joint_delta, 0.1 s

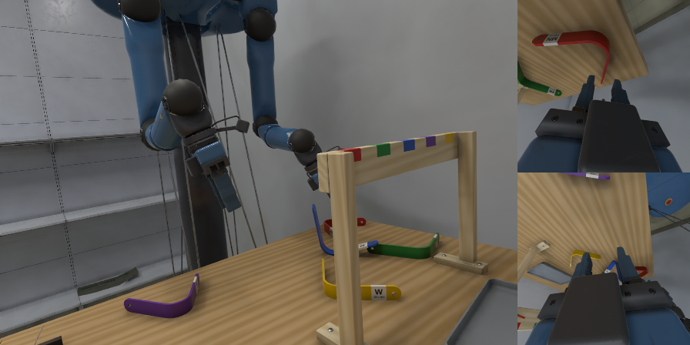R joints 11 -2 108 16 -99 102, 450 -222 946, 16 25 -95, -94 33 -7, 48. L joints -21 -12 98 -25 -74 -113, 413 186 847, 33 30 -89, -67 74 0, 34. Torso joints 804. Base. Camera 978 -547 1078, -78 61 -12, 62 78 -9

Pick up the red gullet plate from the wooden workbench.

R500500500500500501500 L507505482500514499500 B500500500
